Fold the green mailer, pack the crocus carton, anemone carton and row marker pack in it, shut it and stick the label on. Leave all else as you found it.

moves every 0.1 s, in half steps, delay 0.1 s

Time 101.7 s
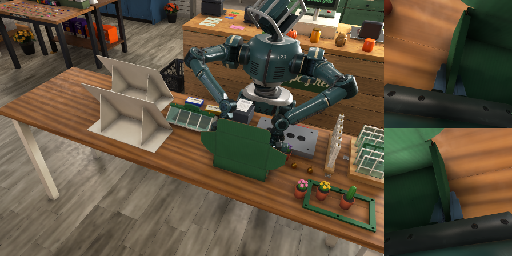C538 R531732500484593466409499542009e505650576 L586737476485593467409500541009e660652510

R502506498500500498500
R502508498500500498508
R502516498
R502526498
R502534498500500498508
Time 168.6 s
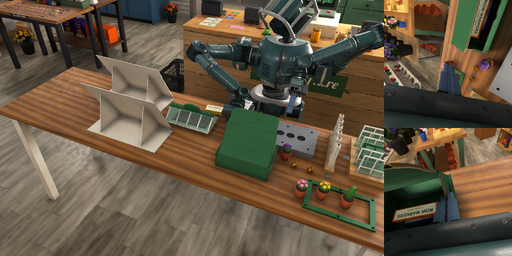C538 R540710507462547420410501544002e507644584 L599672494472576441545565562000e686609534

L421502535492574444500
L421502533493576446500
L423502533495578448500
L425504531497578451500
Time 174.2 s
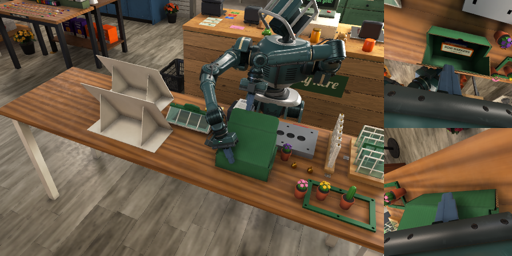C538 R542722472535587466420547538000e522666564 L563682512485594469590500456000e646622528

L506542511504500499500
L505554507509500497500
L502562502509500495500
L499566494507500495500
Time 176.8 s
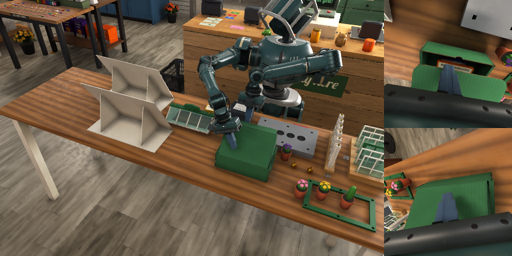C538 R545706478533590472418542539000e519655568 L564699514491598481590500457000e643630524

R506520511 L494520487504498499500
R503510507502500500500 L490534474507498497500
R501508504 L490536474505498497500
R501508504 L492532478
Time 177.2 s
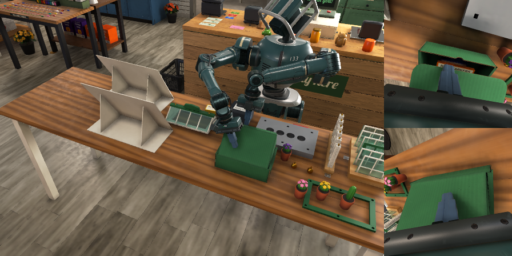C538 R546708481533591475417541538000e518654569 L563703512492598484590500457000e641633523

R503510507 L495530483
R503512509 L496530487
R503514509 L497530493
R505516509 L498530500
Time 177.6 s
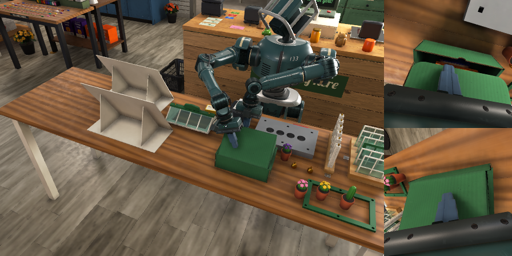C538 R546709482533591475417541538000e517655570 L562709509493599485591500458000e639638522

R505518509 L501528504
R505518509 L501526504
R503518507 L503518505
R503518507 L503508507
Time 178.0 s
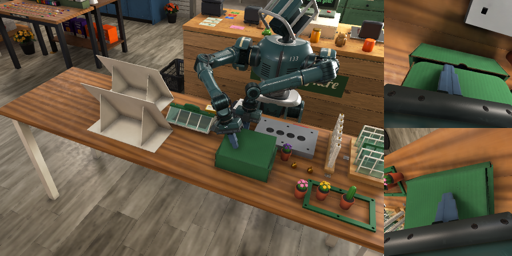C538 R547712484533591475417541538000e516655571 L562715510493599485591500458000e638640521

R503518507 L504496511e505484505
R503522507 L507486518
R503522507 L507474518
R501524504 L507464516
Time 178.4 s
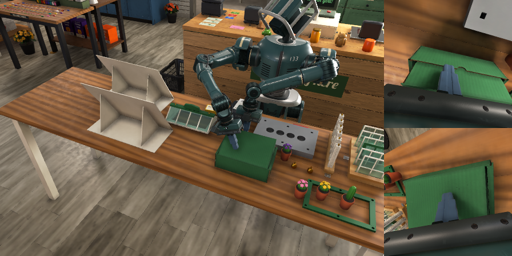C538 R548714485533591475417541538000e515656571 L563715512493598484591500458000e639638521

R501524504 L505460509
R502524502 L502462502
R502524502 L498472498
R500522502 L498484498
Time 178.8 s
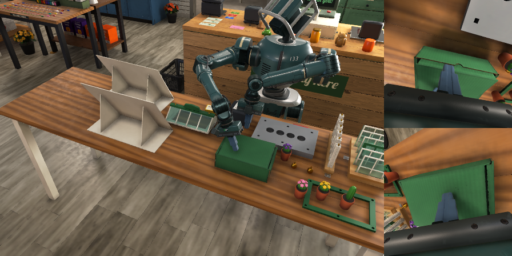C538 R548717485534591475417541539000e514657572 L564707514493598484591500458000e641634522

R500516500 L500494500
hold
hold
hold
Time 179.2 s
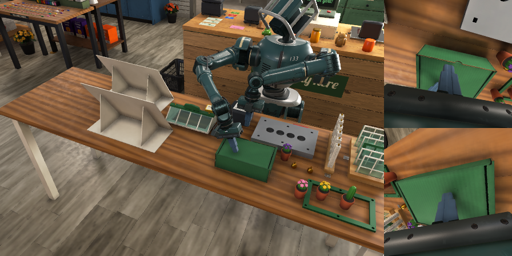C538 R548719485534591475417541538000e514658572 L564705514493598484591500458000e642633523

hold
R495476519497500493533 L534492492
R487442540495500485500 L570480484
R479410559487500471500 L597470479e597466483
R476404577483500460500 L611466479e612466487
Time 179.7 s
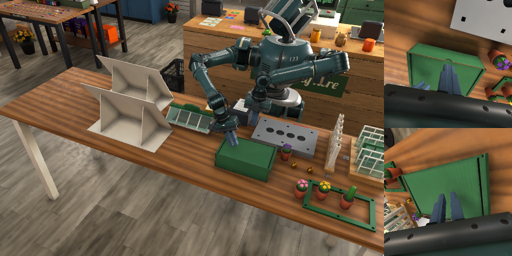C538 R546711491541587472421549537016e509656577 L574702512492598484591500458000e649631521

R468418598480500454500 L622466475e623474493
R463440615480500454500 L629466474e630484501
R461466625480498454500 L631464472e630492509
R462486623480498454500 L629464474e627502516
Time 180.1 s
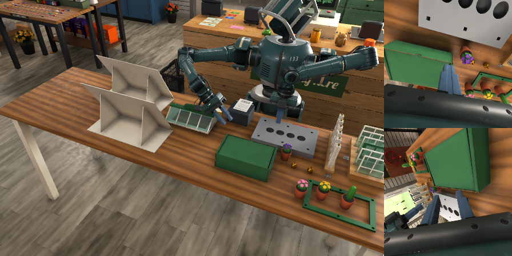C538 R540696513566564461442576528033e494660605 L601694507492598484591501458000e675625519

R464498611482498454500 L625466473e622510524
R469500596481498456500 L616468474e610516530
R476500579486498465500 L606472476e596520531
R481500564490500476500 L593476480e580524528
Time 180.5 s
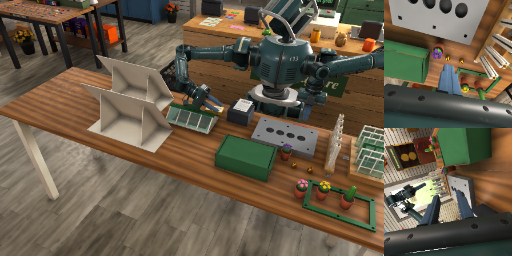C538 R533695536582534454470594515033e490668633 L626687501492598484591501458000e702627524

R487500536496500487500 L576480483e563522525
L561484487e547518523
L536490492
L513498496
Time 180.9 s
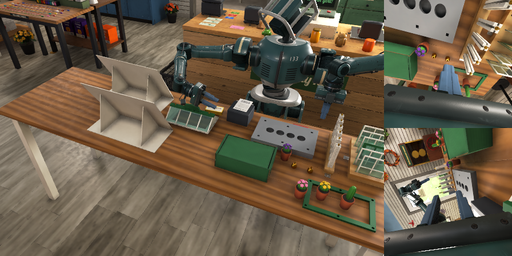C538 R531695543585526454477597513033e491669642 L642683498492598484591500458000e718632531

R500500500
hold
hold
B495505500
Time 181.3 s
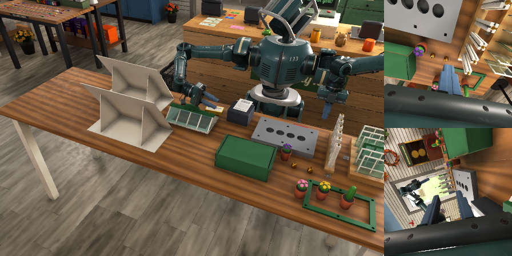C538 R531695543585526454477597513033e491669642 L642683498493598484591500458000e718632531

B486513500
B477522500
B471527500
B470528500
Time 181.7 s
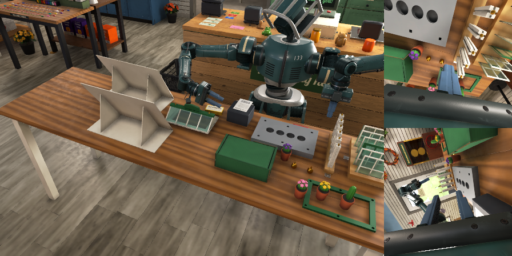C538 R539695547585526454477597513033e498669645 L651683502493598484591500458000e724632534

B473525500
B479519500
B488511500
hold
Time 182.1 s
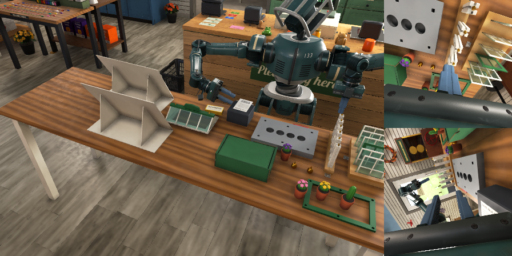C538 R553695553585526454477597513033e512669652 L664683509493598484591500458000e738632541

hold
hold
hold
hold
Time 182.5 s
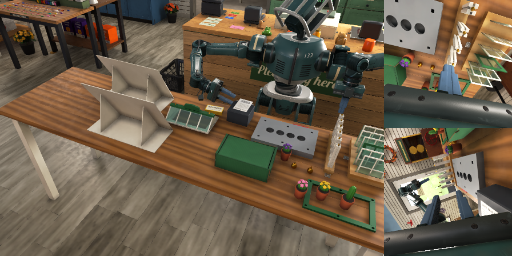C538 R553695553585526454477597513033e513669652 L664683508493598484591500458000e739632541

hold
hold
R507504532
R512508567
R514512594
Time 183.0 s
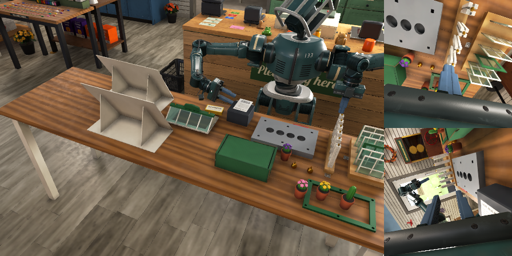C538 R553696555585526454477597513033e514669655 L664683508493598484591500458000e739632541

R518514605
R519514609
R520514607500498500500
R517512597e549482576
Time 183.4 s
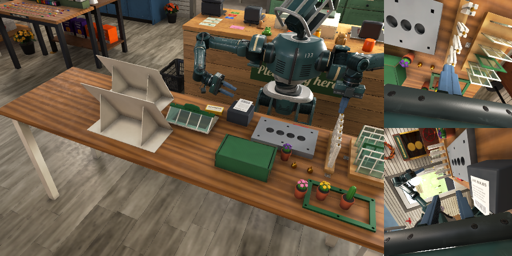C538 R557699580585526453477597513033e524663679 L664683508493598484591500458000e739632541

R514510582e546486561
R512508569e542488548
R510508557
R507504532
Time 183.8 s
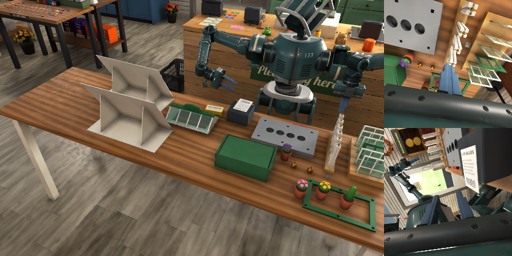C538 R560701596585526454477597512033e532661689 L664683508493598484591500458000e739632541

R500502510
hold
hold
R503530496
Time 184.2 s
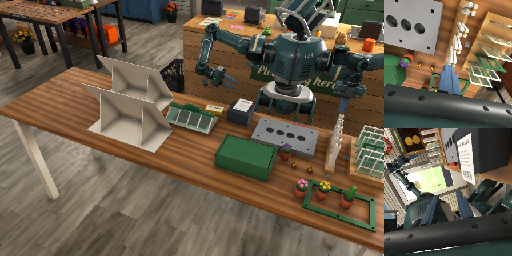C538 R561701600585526454477597512033e534660692 L664683508493598484591500458000e739632541

R503558494
R503574494
R507574493
R523554486500502500500
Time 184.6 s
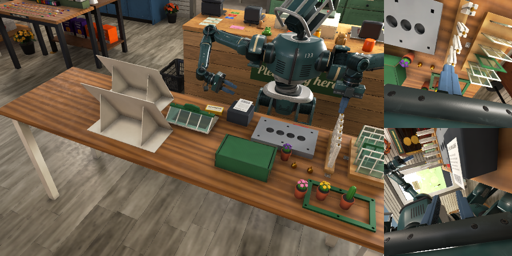C538 R562712599585526454478597512033e530661688 L664683508493598484591500458000e739632541

R536532478
R540516479
R534506482
R518502489
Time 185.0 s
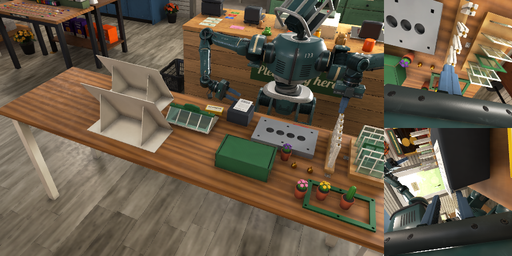C538 R568720595585525454478597512033e526663682 L664683508493598484591500458000e739632541

hold
hold
R500500500500500500467
hold
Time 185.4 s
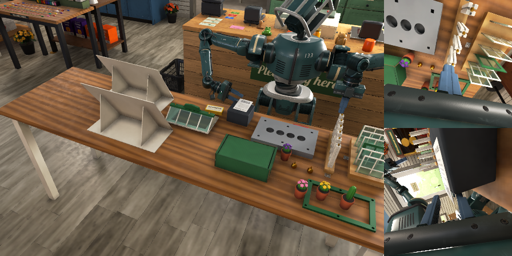C538 R571720594585526454477597512033e525663681 L664683508493598484591500458000e739632541

hold
R502494500
hold
hold
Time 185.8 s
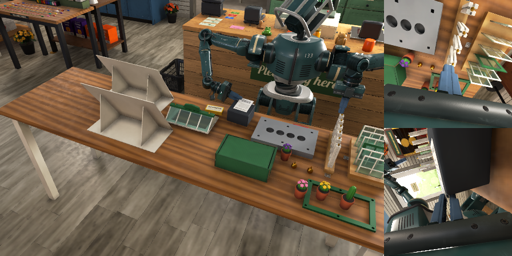C538 R571721593585525454478597513007e525664680 L664683508493598484591500458000e739632541

hold
hold
hold
hold
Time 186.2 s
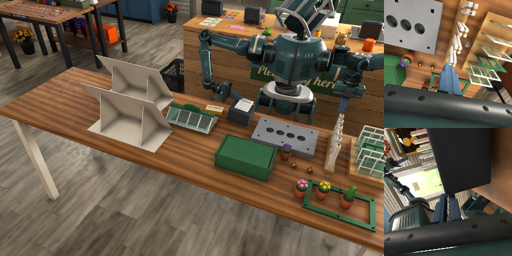C538 R571721593585524454479597512006e525664680 L664683508493598484591500458000e739632541

R496478501
R494454501
R491430505e531490542
R492414509
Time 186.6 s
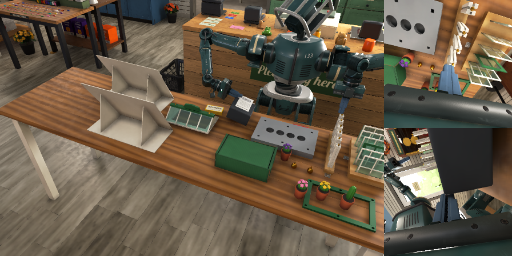C538 R570713593585526454478597514004e527662684 L664683508493598484591500458000e739632541

R494400509
R494404509
R495434505492500501500
hold
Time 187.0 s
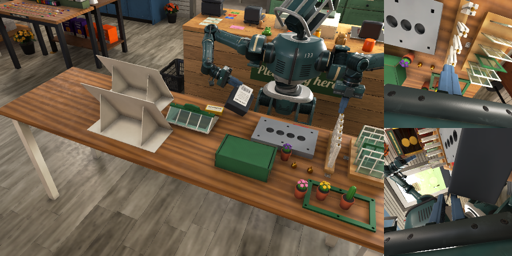C538 R568698595585528455477596517013e533660690 L664683508493598484591500458000e739632541

hold
hold
hold
R498502500
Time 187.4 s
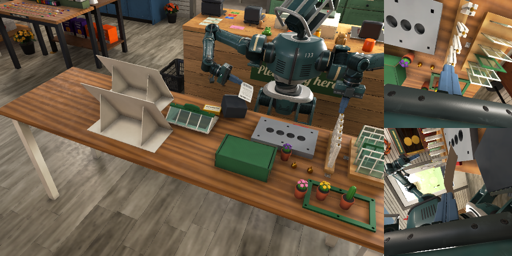C538 R569695595585527454477596513000e534660691 L664683509493598484591500458000e739632541

R498502498
R498504498
hold
hold
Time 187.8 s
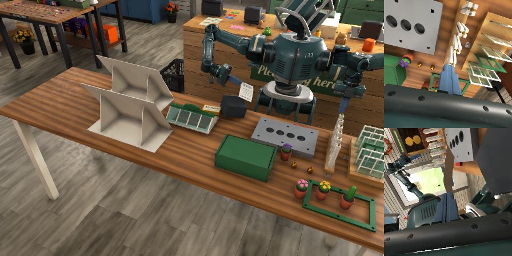C538 R568696595585526454477597513000e534660691 L664683508493598484591500458000e739632541

hold
R477482480 L500500500504490503540
R454464459 L500500500508476503540
R446458448 L500500500513458506540
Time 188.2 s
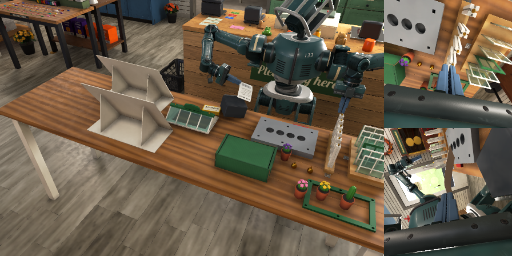C538 R565693592585526454477596513000e532660690 L664683509492599485593502463007e739632541

R448458448 L500500500519444509540
R453460453 L500500500521436508540e494494499
R464468463 L500500500521436506540
R479482480 L500498500522436504540
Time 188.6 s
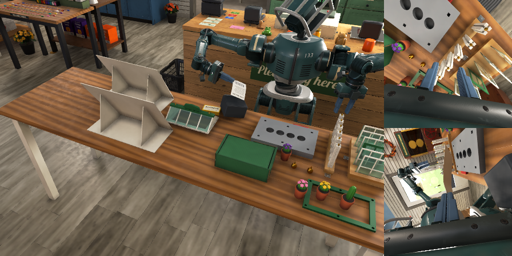C538 R554684581585526454477596513000e525663681 L664683508491599496599509505043e738632540

R493494495 L500500500522436502540e490492498
L500500500522436500540
L500500500523438498534
L500500500517452497500e498512489
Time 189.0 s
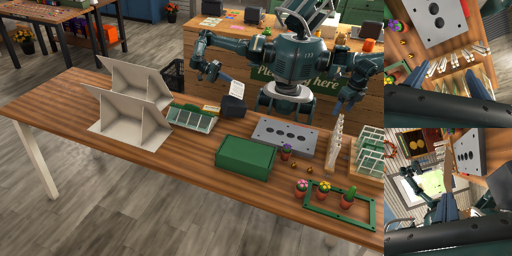C538 R552683580585526454477596513000e523663678 L664683509489599509582504557084e736630540

L500500500511468498500
L500500500506484499500
hold
hold
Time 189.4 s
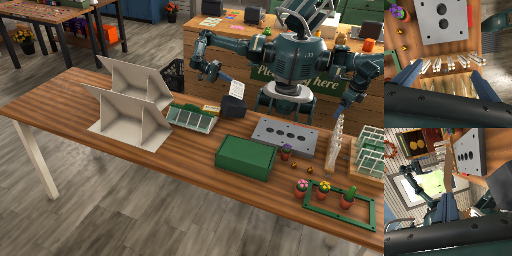C538 R552683580585526454477597513000e523663678 L664683508489598513573499569100e736632538

hold
hold
R502498500
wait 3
B500498500
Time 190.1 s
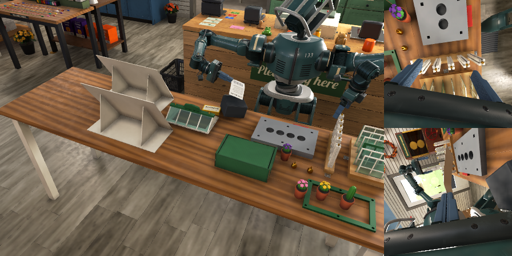C538 R553683580585526454477596513000e523663678 L664683509489599513573500568100e736632538

B500495500
L500500500 B500489500
B500483500
B499478500
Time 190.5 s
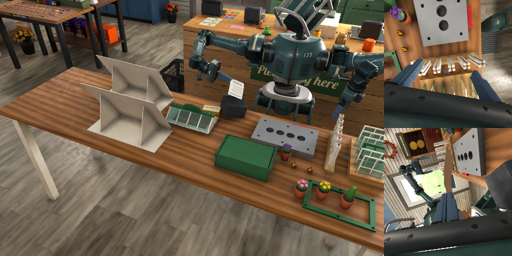C538 R550683581585526454477596513000e519663680 L661683510488598513573500568100e732632540

B499474500
R500500500 B499470500
B499467500
B499465500
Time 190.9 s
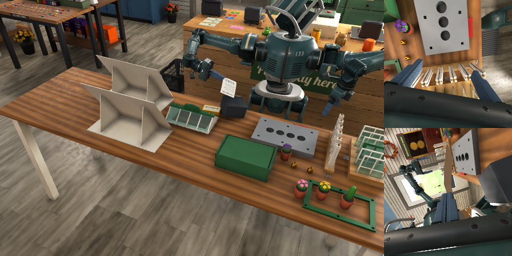C538 R541683585585526453477596513000e511663684 L652683514488598513573500568100e724632544

B499464500
B499464500
B499465500
B499467500
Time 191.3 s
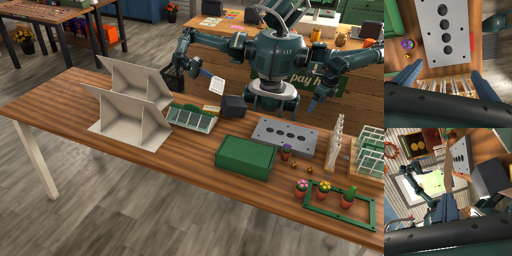C538 R526683591585526454477596513000e497663690 L638683520489599513573500568100e710632550

B499471500
B499474500
B499478500
B499483500
